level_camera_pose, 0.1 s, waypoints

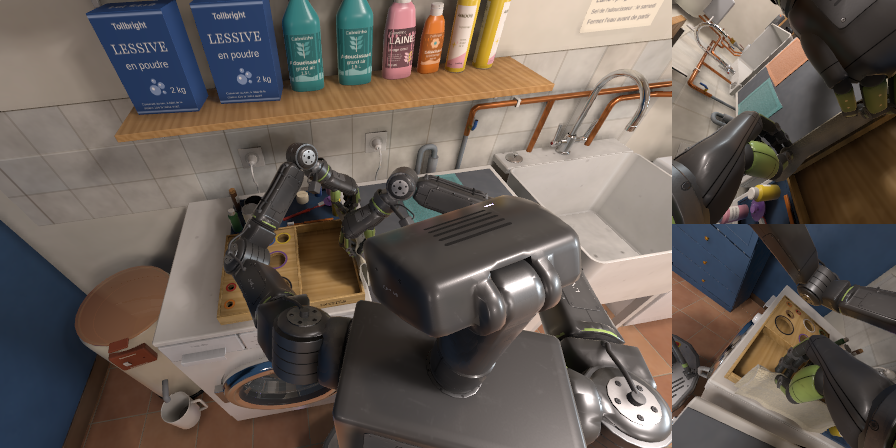R 28 646 529, -1 100 0, -99 -1 -17, 0, tips 17 44 122, 23 59 126, 5 58 125, -12 54 122, -28 55 109. L -3 643 682, 0 100 0, -99 0 -16, 0, tips 18 -44 122, 23 -59 125, 5 -59 125, -12 -54 122, -28 -56 110. Base. Camera 788, -3 72 70, 100 5 0
R507661382499600500401499483000t500500500i500500500m500500500r500500500l500500500 L499661421500600500401500484000t500500500i500500500m500500500r500500500l500500500 B500500500

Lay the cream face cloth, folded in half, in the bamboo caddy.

R504664381499600500401499483000t502527485i497480492m500492496r500499500 L495664420499600499401499484001t501474486i497519492m500509496r500499500
